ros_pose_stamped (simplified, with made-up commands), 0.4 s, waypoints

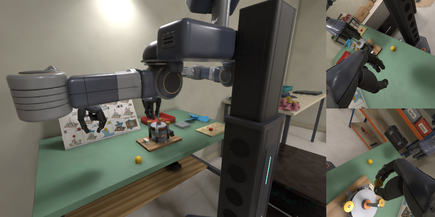R 291 111 159, 1 1 -100, -33 94 0, 17, tips 15 30 124, 24 63 126, 7 62 125, -10 42 56, -22 42 51. L 320 385 153, 1 0 -100, 35 94 0, 26, tips 15 -26 124, 24 -68 125, 6 -68 125, -10 -40 66, -22 -39 59. Base. Camera -312 503 388, 78 -58 -26, -60 -80 -2
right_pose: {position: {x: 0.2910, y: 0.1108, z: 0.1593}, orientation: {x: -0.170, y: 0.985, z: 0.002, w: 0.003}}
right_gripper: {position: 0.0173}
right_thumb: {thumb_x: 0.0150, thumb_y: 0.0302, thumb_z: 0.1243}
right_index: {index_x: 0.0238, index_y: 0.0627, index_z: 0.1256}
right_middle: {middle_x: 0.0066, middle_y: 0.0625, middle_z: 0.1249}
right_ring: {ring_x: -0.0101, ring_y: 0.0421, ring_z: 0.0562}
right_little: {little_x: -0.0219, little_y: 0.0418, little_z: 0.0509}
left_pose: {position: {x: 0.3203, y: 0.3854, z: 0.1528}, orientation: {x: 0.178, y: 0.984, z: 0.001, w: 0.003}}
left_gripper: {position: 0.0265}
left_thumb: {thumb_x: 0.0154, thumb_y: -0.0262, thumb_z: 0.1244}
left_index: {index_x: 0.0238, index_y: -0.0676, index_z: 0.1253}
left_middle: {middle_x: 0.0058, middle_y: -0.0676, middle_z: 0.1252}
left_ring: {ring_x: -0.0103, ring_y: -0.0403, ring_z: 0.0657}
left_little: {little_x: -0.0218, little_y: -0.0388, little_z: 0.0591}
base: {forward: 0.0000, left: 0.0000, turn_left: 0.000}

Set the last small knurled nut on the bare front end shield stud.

right_pose: {position: {x: 0.2828, y: 0.1025, z: 0.1360}, orientation: {x: -0.196, y: 0.981, z: -0.002, w: 0.001}}
right_gripper: {position: 0.0027}
right_thumb: {thumb_x: 0.0161, thumb_y: 0.0407, thumb_z: 0.1217}
right_index: {index_x: 0.0227, index_y: 0.0570, index_z: 0.1231}
right_middle: {middle_x: 0.0064, middle_y: 0.0577, middle_z: 0.1230}
right_ring: {ring_x: -0.0106, ring_y: 0.0416, ring_z: 0.0568}
right_little: {little_x: -0.0212, little_y: 0.0410, little_z: 0.0515}
left_pose: {position: {x: 0.3198, y: 0.3860, z: 0.1526}, orientation: {x: 0.178, y: 0.984, z: 0.001, w: 0.003}}
left_gripper: {position: 0.0267}
left_thumb: {thumb_x: 0.0157, thumb_y: -0.0258, thumb_z: 0.1244}
left_index: {index_x: 0.0238, index_y: -0.0684, index_z: 0.1258}
left_middle: {middle_x: 0.0055, middle_y: -0.0675, middle_z: 0.1252}
left_ring: {ring_x: -0.0103, ring_y: -0.0402, ring_z: 0.0656}
left_little: {little_x: -0.0215, little_y: -0.0388, little_z: 0.0592}
base: {forward: 0.0001, left: -0.0001, turn_left: 0.000}
